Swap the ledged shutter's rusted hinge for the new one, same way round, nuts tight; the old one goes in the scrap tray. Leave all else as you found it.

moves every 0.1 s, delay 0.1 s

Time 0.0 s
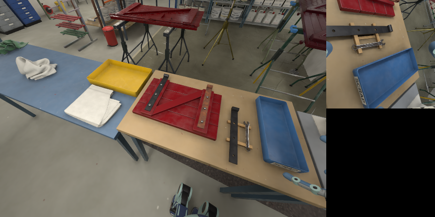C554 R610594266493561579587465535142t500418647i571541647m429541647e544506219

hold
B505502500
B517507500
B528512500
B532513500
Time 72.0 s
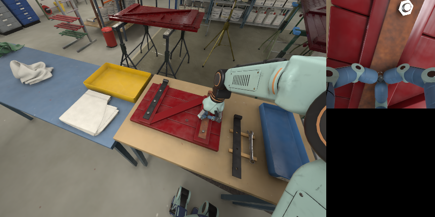C554 R557633332500600500412500548010t500487632i511507632m490507632e554524260

R502500499500441501500
R502500499500442501500
R502501499500446500500
R502501500500466500500
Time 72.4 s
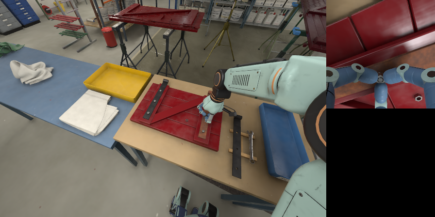C554 R557632332500600500412500452010t500487632i510507632m489507632e554524260

hold
hold
hold
R500500500500500500500
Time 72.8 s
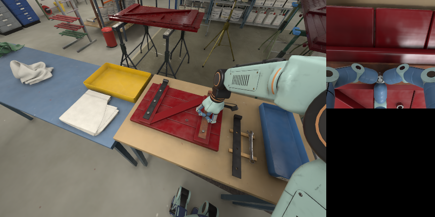C554 R557632332500600499424500436010t500487632i510507632m489506632e554524260

hold
hold
hold
R501501500500502500500t500504497i495494495m505496497
R502501500500505500500t500501499i499499499m501499499
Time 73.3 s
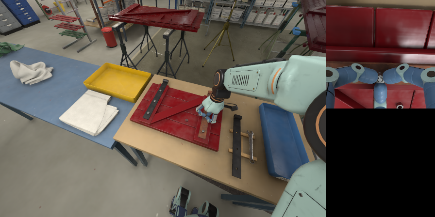C554 R557632332500600499424500435010t500487632i510506632m489506632e554524260

R502501500500517500500t500498500i501501500m499501500
R501501500500531500500t500496500i504502500m497502500
R501501500500545499500i503502500
R500500500500554499500t500498500
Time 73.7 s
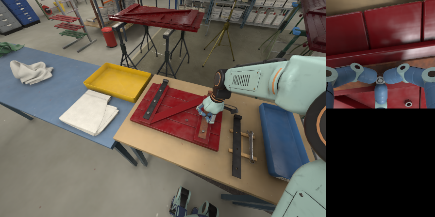C554 R557633332500600500406500466015t500484632i512507632m487508632e554524260

R499500500500558500500
R500500500500558500500i502501500m499500500
R500500500500558499500t500500501
R500500500500559499500t500499501i501500501
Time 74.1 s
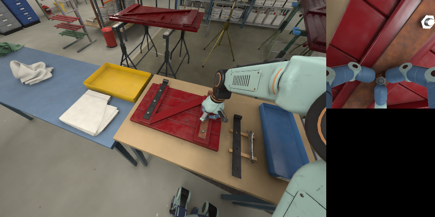C554 R557633332500600500409500540017t500483632i514509632m485508632e554523260

R500500500500559500500i501500501
R500500500500556500500
R500500500500534500500
R500500500500511500500
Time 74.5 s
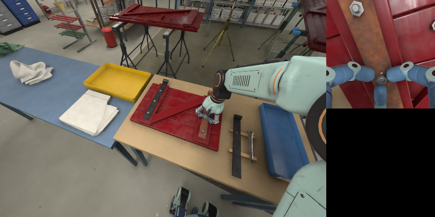C554 R557633332500600500473500596019t500482633i515509633m485508632e554523260

hold
hold
R499500501499487500500t500505500i496497500m504498501
R499500501499474500500
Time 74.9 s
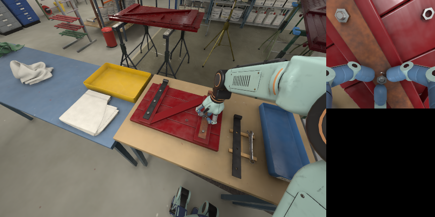C554 R557633332500600500480500598019t500482633i515509633m485508632e554524260

R499500501500470501500t500505500i495497500m504498500
R499499500500471501500t500504500i495498500m505497500
R500500500500482500500t500499500i497499500m501500500
R500500500500492500500t500502497i496497496m505498496
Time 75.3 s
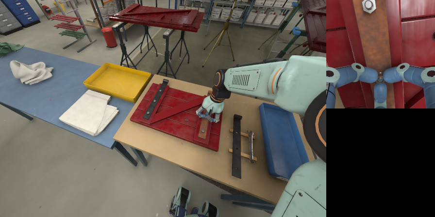C554 R557632332500600500444500583010t500487633i511506633m488506634e554524260

R500500500500493500500t500506495i493495493m509496492
R500500500500488500500t500508495i490493491m511494491
R500500500500476500500
R500500500500465501500
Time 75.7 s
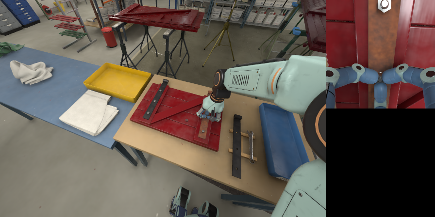C554 R557632332500600499429500570008t500488632i510506632m490506632e554524260

R500500500501458501500
R500500500501453501500
R501500500500451500500m510494493
R501500500500451500500
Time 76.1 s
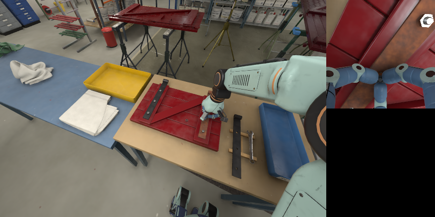C554 R557632332499600500402499521008t500488632i510505632m490506632e554524260

R500500500500452501500
R500500500500452501500
R501500500501451501500
R501500500501451501500
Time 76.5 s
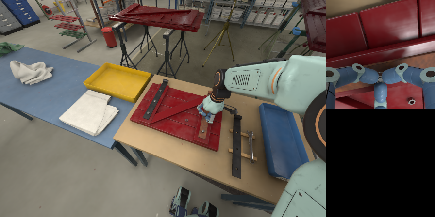C554 R557632332500600499419499441008t500488632i510506632m490506632e554524260

R501500500500452500500
R500499501500455500500
R500498501500471501500
R500497500
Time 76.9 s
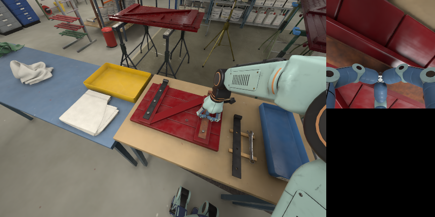C554 R557632332500600499469499405008t500488632i510506632m490506632e554524260

R501495500
R500493500
R498487500501502500500
R495483499502507500500
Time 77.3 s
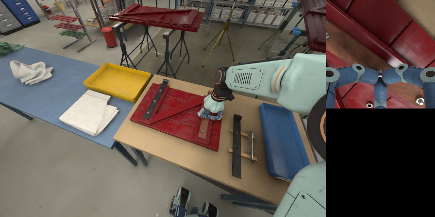C554 R557629332499600499477499403008t500488632i510505632m490506632e554522258

R486485496505520501500
R476489493508534502500
R470491491509542504500
R467491490509545506500
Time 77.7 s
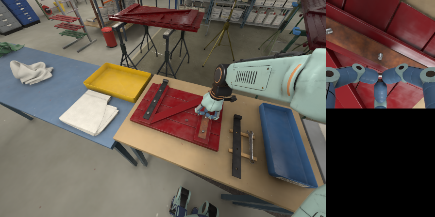C554 R551624331499600507450506413008t500488632i510505632m490506632e552518252

R466492490509546508500
R467494490507546509500
R466498490501547509500
R466503491495547509500
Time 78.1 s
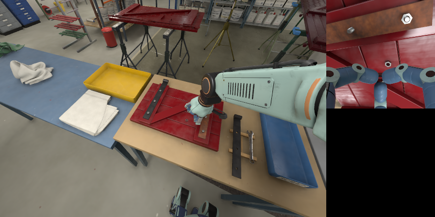C554 R537621327498598522406506466008t500488632i510505632m490506632e549513242

R467507493491547508500
R467508493489546506500
R467508492488545504500
R470509493489541502500
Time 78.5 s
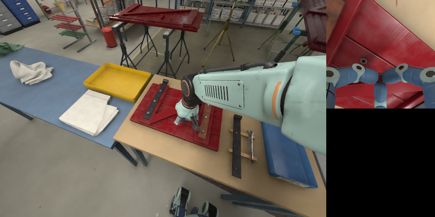C554 R522623323499599512406495535008t500488632i510505632m490506632e544515246

R478512495492530501500
R487516497496518501500
R495520498498509501500
R499524499
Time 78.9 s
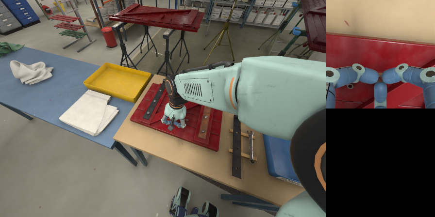C554 R512628320500600500432500574008t500488632i510505632m490506632e539519253

R500524500
R500521500500500500500
R500512499
Ri491493492m509494493
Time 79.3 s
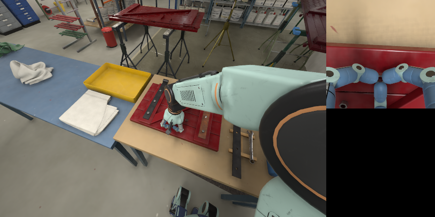C554 R512638320500600499434500575008t500488632i510505632m490506632e538522259

hold
hold
Rt500505497i493495495m507495495
Rt500502499i497498499m502498499
